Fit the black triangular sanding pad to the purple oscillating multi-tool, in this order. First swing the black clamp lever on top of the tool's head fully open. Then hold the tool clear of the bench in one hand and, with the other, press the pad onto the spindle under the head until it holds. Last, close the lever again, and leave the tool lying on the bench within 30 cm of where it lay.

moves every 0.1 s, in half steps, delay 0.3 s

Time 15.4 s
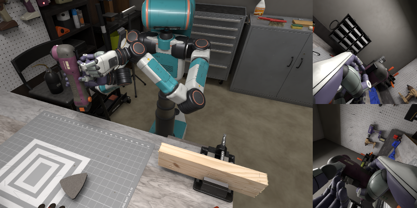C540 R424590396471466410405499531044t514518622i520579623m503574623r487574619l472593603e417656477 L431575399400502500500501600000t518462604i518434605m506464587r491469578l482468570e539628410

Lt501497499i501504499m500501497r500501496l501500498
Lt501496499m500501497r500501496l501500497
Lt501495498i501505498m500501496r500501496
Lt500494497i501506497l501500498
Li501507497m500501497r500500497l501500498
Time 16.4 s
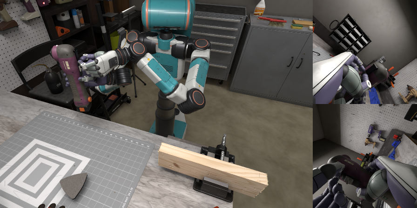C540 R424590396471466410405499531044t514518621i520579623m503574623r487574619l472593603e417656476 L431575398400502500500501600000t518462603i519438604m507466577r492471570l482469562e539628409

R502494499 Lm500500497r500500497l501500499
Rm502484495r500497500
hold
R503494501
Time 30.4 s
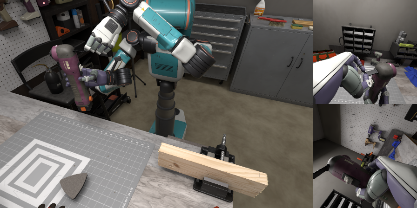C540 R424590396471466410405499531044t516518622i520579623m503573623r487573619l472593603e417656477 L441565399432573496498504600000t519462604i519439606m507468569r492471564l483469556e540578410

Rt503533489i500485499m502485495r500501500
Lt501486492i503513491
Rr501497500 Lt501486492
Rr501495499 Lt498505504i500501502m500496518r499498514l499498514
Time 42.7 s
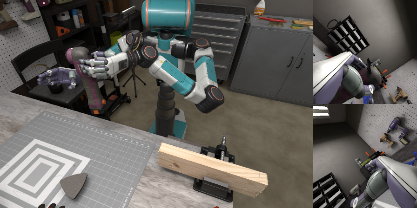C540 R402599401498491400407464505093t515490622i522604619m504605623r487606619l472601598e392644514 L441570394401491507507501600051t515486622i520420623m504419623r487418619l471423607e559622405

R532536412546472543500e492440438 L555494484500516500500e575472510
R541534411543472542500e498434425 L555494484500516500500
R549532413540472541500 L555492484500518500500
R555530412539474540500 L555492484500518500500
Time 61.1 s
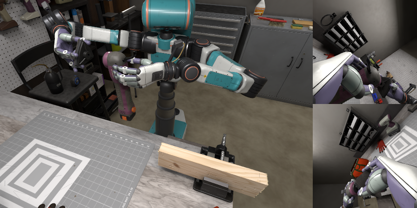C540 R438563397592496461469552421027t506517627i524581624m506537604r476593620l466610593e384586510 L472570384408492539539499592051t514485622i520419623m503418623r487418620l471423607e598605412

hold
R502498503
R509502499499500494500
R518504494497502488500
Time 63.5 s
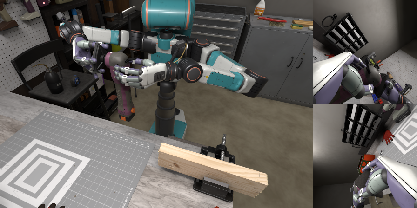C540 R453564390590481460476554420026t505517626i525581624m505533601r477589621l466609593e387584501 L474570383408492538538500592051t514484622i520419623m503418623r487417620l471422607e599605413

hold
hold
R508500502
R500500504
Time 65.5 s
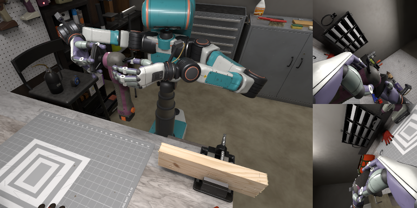C540 R451564391590481461477554419025t505519627i525583623m504535603r476593621l466609593e386586503 L472570384408492539539499592051t513484622i519418623m503417623r487417620l471422607e598605412

hold
Rt502511499m501504505
Rt504516499m500506506
Rt502501500i500503500m500508507r500502500
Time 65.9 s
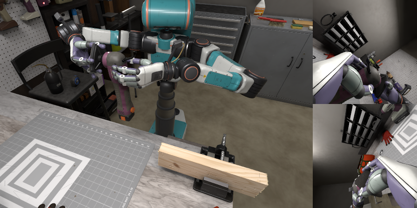C540 R451564391590481461477554419027t506517626i525582623m505535603r476592621l466609593e386586503 L472570384408492539539499592051t513485622i519419623m503418623r487417620l471422607e598605412

Rt498482497i501512499r498510498
Rt496476495i501512498m499508507r497512497
Rt495476494i501510498r497511497
Rt497485496i499509498m499501502r502512496
Rt498490497i499508498m500498499
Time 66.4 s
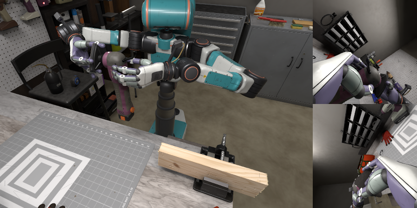C540 R450564391590481461477554419034t507513626i525587623m507538607r476595621l466609593e386586504 L472570384408492539539499592051t513485622i519419623m503418623r487417620l471423607e598605412

Rt499491496i499508497m500495496r502506498
R504496502t499492496i500508497m500493493
Rt500494497i501508497m501494493 L500492504
R503498501t500499500i500507497m501499499r502503499 L503494501
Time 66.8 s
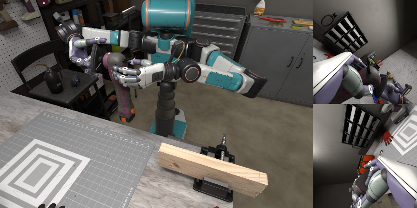C540 R450564391590481461476555420066t502489620i525600620m504539607r478609617l467610593e386586504 L472570383408492539539499592051t513485622i520419623m503418623r487417620l472422607e598605412

Rt501505502i499507497m501503503r504505498
Rt501507503i498505497m501504504r505505498 Lt507464487i501521497r500505500l500501500
Rt501506502i498503498r505505498
R498500504t501504501r503504498
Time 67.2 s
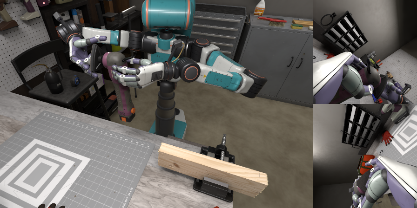C540 R450564391590481461477555420075t501481617i525609617m505532600r479612616l467609593e386586503 L472570384408492539539499592051t512485622i519419623m503418623r487417620l472422607e598605412

R486500508t501503501r502502499
R471500514
R455502522i500499501
R450502525
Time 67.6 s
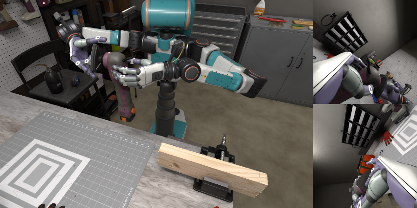C540 R450564391590481461477555420072t503489620i523614614m506536604r485618613l468609593e386586503 L472570384408492539539499592051t513485622i520419623m503418623r487417620l471422607e598605412

R468500516i500501500
R490498506
hold
hold
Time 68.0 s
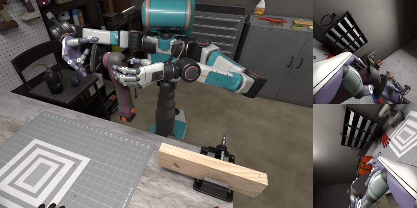C540 R441565395590481461476555420069t503490621i523614615m506536604r486619613l468609593e384590508 L472570384408492539539499592051t513485622i520419623m503418623r487417620l471422607e598605412

R469500511498504501500t512509501i498485506m499517511r502482506l503489507
R436500517497508502500i498480508m498557519r502477507e494510534 L501492502
R410500508494520506500m499549516e495502540
R400502496491534512500m500536505r500492501l501495502 L497490502
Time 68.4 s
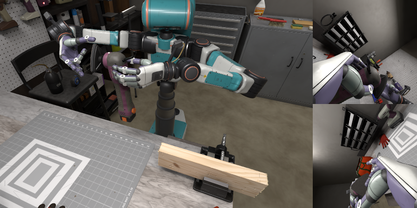C540 R439565395590481461476555420070t503491621i523615614m506536604r486619613l468609593e384591509 L472570384408492539539499592051t513485622i520419623m503418623r487417620l471422607e598605412

R398502488488544516500m500515500l501496502 L483478494496502500500
R401502486486550515500r500499500l501496502 L467464487492504498500t508464487
R425506490486544513500l500498501 L461462485494502497500
R451508499488536512500e501488522 L463466489494502497500
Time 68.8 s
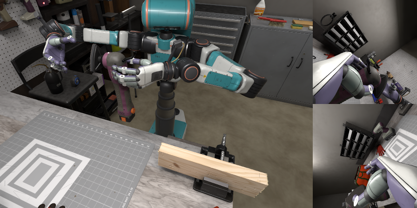C540 R421566395584483448462550422077t515499622i521596621m504588623r488597620l471598600e383592517 L472570384408492539539499592051t513485622i520419623m503418623r487417620l471422607e598605412

R465506504490534511500 L469466490495502499500
R470506504490532511500 L471470489495500499500
R479510503492526509500l501499501 L474476492
R492508509492522507500e496526500 L479480496496498500500
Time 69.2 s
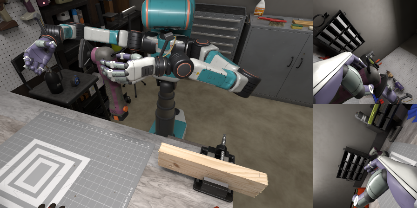C540 R403568392564485425433537435081t515500622i521595622m504595623r487596620l472594602e383590522 L464564381409497541541503591051t514485622i520419623m503418623r487417620l471422607e588602408

R501506513494520506500l500501500e496526498 L483482498
R503508512494520506500e496520498 L483482498497498502500t505464487r501505499
R503508510494520506500e498530492 L480482498e487494498
R502508511494518506500e497548483 L480482498498500501500e480488498
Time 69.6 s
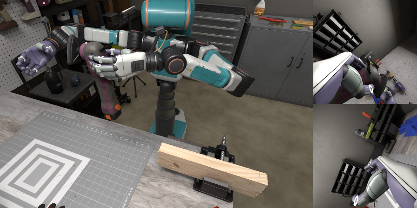C540 R398570392551484415420529447081t515500622i521595622m504595623r487596620l472594602e382594523 L458560379409500542541505591051t515485622i520419623m503418623r487417620l471422607e581599406

R503510510493518508500e500554479 L478482499497500499500
R513512518493522508500e501558478 L476484502497496502500
R523516524492524507500e504568472 L473492509498494504500
R526520524492524507500e508566470 L473494509500494504500
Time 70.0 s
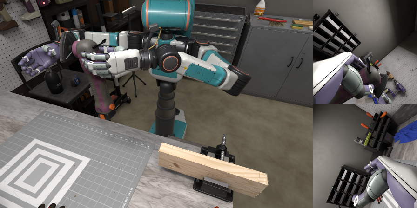C540 R397572394536483409411522460081t515500622i521595622m504595623r487596620l472595602e382601522 L453558377409501541541507591051t515485622i520419623m503418623r487418619l471423607e576597405

R527520526491524508500e511558471 L471492510500494504500
R530518527491524508500e511548468 L470492513499494505500t504464487
R540522530492526509500e517554458 L467504519500492504500e464534493
R553528536490530511500e527572443 L462516529504488507500e446572495
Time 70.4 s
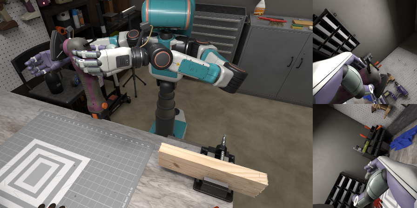C540 R400576398523480405405516474081t515500622i521595622m504595623r487596620l472595602e383615516 L448556378408500538538509592051t515485622i520419623m503418623r487418619l471422607e571594405

R563534540490534511500e540586433 L461520537508484509500e439588494
R578536538488536512500e564604412 L462528545512480512500e430594504
R593538532488536512500e590616401 L461536555515478514500e423600515
R580528507493526508500e591594414 L468534549514480513500e432584519
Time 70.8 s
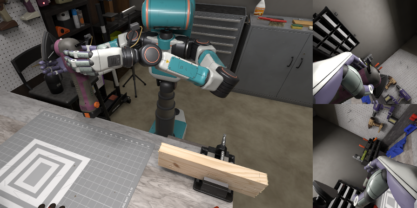C540 R408581405502474403400507496081t515500622i521595622m504595623r487596620l472595602e386628508 L439559382405497532531509595051t514485622i520419623m503418623r487417619l471422607e563601403

R555508479496510505500e572558437 L480520537509486511500e450556518
R531498477e540528465 L490506522504492507500
L496498509502498503500
L500492504
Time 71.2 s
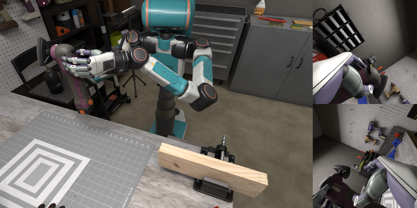C540 R423589411481467408402501520081t515500622i521595622m504595623r487596620l472595602e403649489 L430567391402487516516500599051t513485622i520419623m503418623r487417619l471422607e548620406

hold
L502494503
L503496501
R501498495t500503501i500497501m500498500r500498500l500498501 L503494501
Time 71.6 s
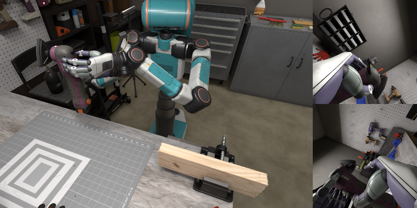C540 R426589409480466408402500521081t515500622i521595622m504595623r487596620l472595602e408653485 L429568393402484512513498599051t512485622i520419623m503418623r487417619l471421607e544624407

R498496480499500498500t500505500i500495501m500496500r500496500l500496502e521514488
R495494464i500495501m500496500r500496500e532518479 Lt507464488i500521498l500503501
R494496450497502499500t500503500i500496501m500496500r500496500l500496501e524506474
R494496450i500497500m500500499r500496500
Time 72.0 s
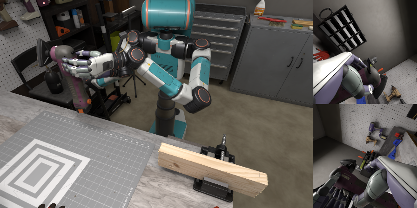C540 R427589407481466408402500520080t515500622i521594622m504595623r487595620l472595602e408653485 L429569393402484512513498599051t513485622i520419623m503418623r487417619l471421607e544624407

R497498463t500511500i500492501m500498500
R499498478t500501500i500499500m500498500r500499500l500502499 Lt507464487l501504500
Rt500503500i500499500l500502500
R503498501t500512499i500494500m500495500l500500501
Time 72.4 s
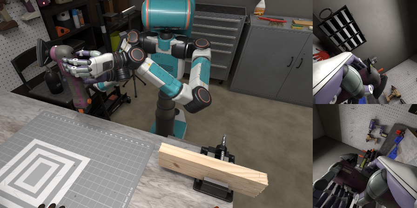C540 R425588397480465409402501521070t515505622i521588623m504591623r488590620l472589604e414655479 L429569393402484512513498599051t513485622i520419623m503418623r487417619l471422607e544624407

Rt500498500i500502500m500499500l501500500 Ll500501500
Rl500498501
hold
hold
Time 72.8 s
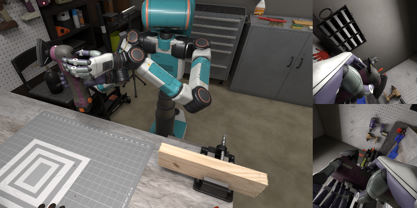C540 R425588394480465409402501521063t515509622i521585623m504589623r488589620l472591603e415654478 L429569393402484512513499599051t514485622i520419623m503418623r487417619l471423607e544624407

Rt500499500
hold
R503498501
hold
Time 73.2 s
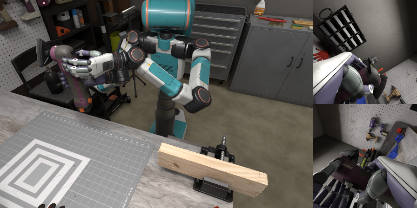C540 R425589394480465409402501521065t515507622i521588623m504588623r488589620l472589604e415654477 L429569393402484512513499599051t514485622i520419623m503418623r487417619l471422607e544624407

hold
Rt500501500m500499500l501499500
Rt500505500i500497500m500495500r500496500l501496501
Ri500496500l500497501
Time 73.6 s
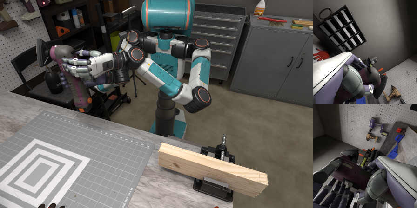C540 R425589394480465409402501521066t515507622i521588623m504588623r488589620l472589604e415654477 L429569393402484512513499599051t514485622i520419623m503418623r487417619l471422607e544624407

Rt500504500m500495500r500496500l500499500
Rt500502500i500496500m500495500r500496500l500499500
Rt500502500i500496500m500495500r500495500l500498501
Rt500502500i500496500m500495500l500501500
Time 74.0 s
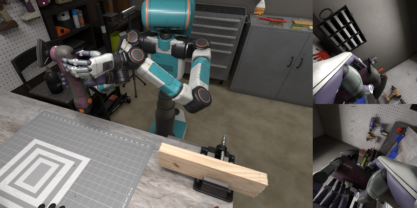C540 R425589393480465409402501521059t515510622i521585623m504584623r488586620l472586605e415654477 L429569393402484512513499599051t514485622i520419623m503418623r487417619l471422607e544624407

Rt500503500i500496500m500495500r500495500l500501500
Rt500503500i500496500m500495500r500495500l500497501 Lt505464487m502514497r501505500l501502501
Rt500499500i500495500m500499500r500495500
Ri500495500r500494500l500495501
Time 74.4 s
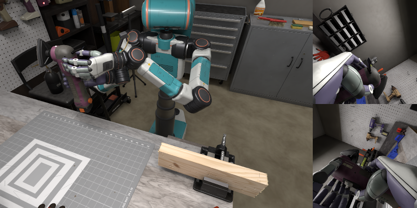C540 R425589393480465409402501521051t515513622i521580623m504578623r488581620l472585606e415654477 L429569393402484512513499599051t514485622i520419623m503418623r487417619l471422607e544624407

Rt500512498i500495500m500496499r500495500l500494501
Rt502528494i500489499m500492498l500492501
Rt503539487i500482497m500489497r500494499l500493501
Ri500481496m500489497r500493498
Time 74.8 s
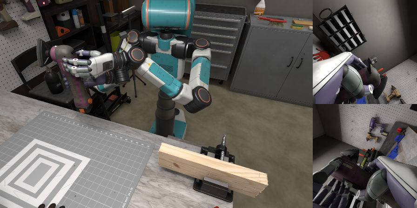C540 R425589393480465409402501521049t515513622i521576623m504576623r488575620l472582606e415654477 L429569393402484512513498599051t514485622i520419623m503418623r488417619l472422607e544624407

Rt503540486i499479496m500487497l501494500
Rl501495500
Rr501495499
Ri500480496
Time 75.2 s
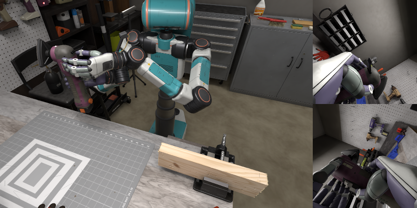C540 R425589393480465409402501521044t516515622i521575623m504574623r487573620l472576607e415654477 L429569393402484512513499599051t514485622i520419623m503418623r488417619l472422607e544624407

L502496503t505469490i500518498m501512497r500504500
Lt502486498i500508500m500505500r500502500l500501500
Lt500501500i500499500m500499500r500499500l500499500
hold
Li500499500r500499500l501499500
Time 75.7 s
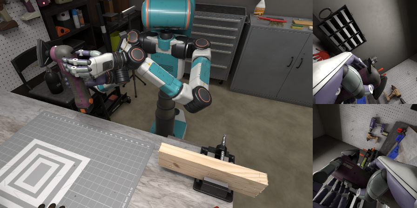C540 R425589393480465409402500521044t516515623i520574623m504573623r488573619l472573607e415654478 L429569393402485513513499599051t514485622i520419623m503418623r488417619l472422607e544624407

L501500502500500500500t501500500i500499500m500499500r500499500l502499500
Lt501501500i500498500m500498500r500498500l502498499
Lt502506500i500494500m500494500r500494500l503495499
Lt502509500i501491499m501492500r500491500l501489497
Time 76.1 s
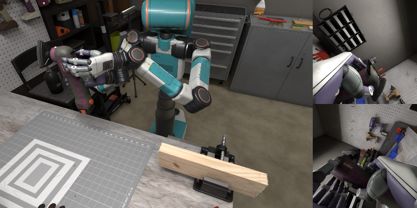C540 R425589394480465409402501521044t516515623i520575623m503573623r488573619l472572607e415655478 L429568393402484512513499599056t512487622i520417623m503416623r488416619l470420607e544624407

Lt501510500i501489498m501490500r500491500l501490497
L501500502t501508500i501491498m501492500r500493500l500492497
R502492499 L502500499i501495499m500496500l500495498
Lt500502500i500499500m500500499r500499500
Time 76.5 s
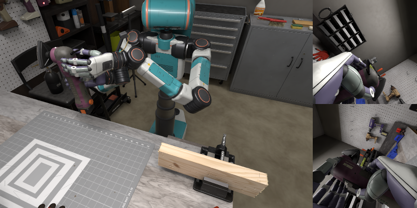C540 R425589394479465409402501522044t515515623i520574623m503573623r488573619l472573607e415655478 L429568394402484513513499599067t514493622i520411623m503411623r487410619l472414605e544624407

L504498502i500501500r500501500
Li500502501m500501500
L514498501
L531496501
